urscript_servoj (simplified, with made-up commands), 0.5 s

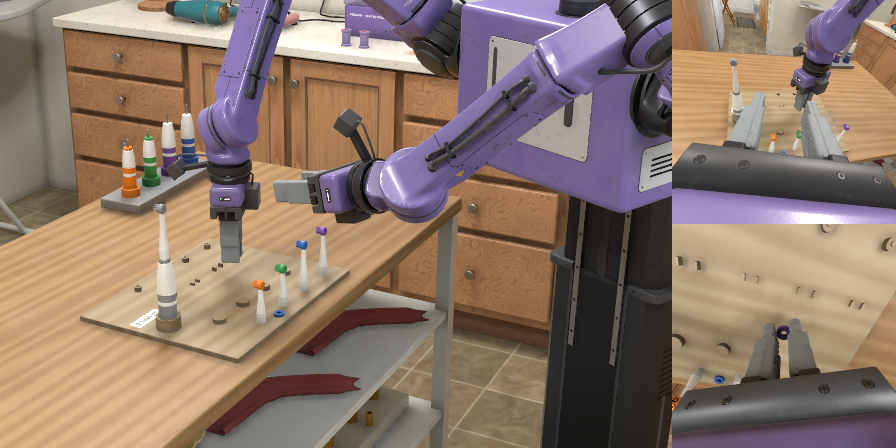R joints 140 26 -1 113 -32 -35 -110, 447 -332 54, 1 0 -100, -67 -75 -1, 15. L joints 128 16 36 107 95 -40 38, 489 -95 242, 14 -96 -25, -99 -15 -1, 42. Torso joints 785. Base. Camera 1300 1019 742, -57 -73 -37, -79 62 0
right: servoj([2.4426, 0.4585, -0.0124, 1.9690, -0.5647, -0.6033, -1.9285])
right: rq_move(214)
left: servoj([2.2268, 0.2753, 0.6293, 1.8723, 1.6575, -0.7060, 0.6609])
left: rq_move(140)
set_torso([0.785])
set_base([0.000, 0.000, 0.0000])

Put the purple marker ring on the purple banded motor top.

right: servoj([2.7181, 0.6198, -0.3570, 1.9553, -0.4525, -0.7361, -1.8922])
right: rq_move(230)
left: servoj([2.2275, 0.2758, 0.6294, 1.8734, 1.6582, -0.7052, 0.6595])
set_base([0.000, 0.000, -0.0003])
